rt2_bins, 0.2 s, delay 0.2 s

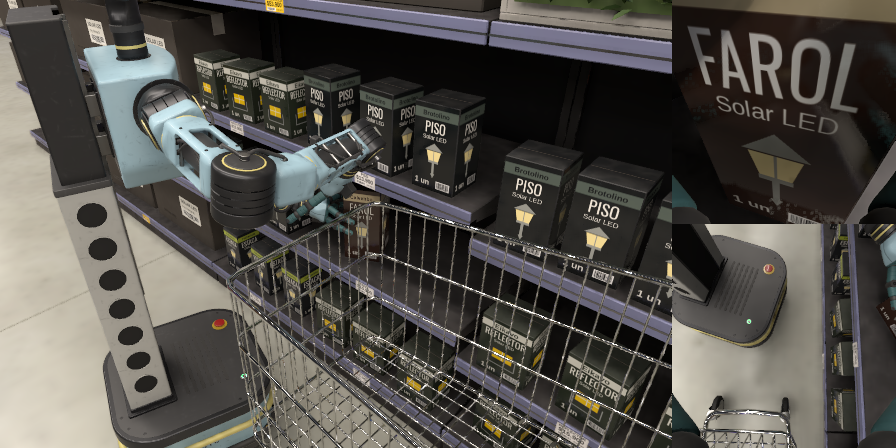R 333 -246 369, -21 60 -77, 95 32 0, 112, tips 19 -94 113, 19 94 113, -19 94 113, -19 -94 113. L 578 25 127, 86 -46 -19, -47 -88 0, 112, tips 19 91 116, 19 -87 118, -19 -89 117, -19 89 117. Camera -69 -1155 906, 38 77 -52, 89 -46 -3

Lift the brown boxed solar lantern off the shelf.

0 128 128 128 128 128 128 0 128 128 128 128 128 128 128 128 128 128 128 128 131 119 128 128 128 128 0 128 128 128 128 128 128 128 128 128 128 128 128
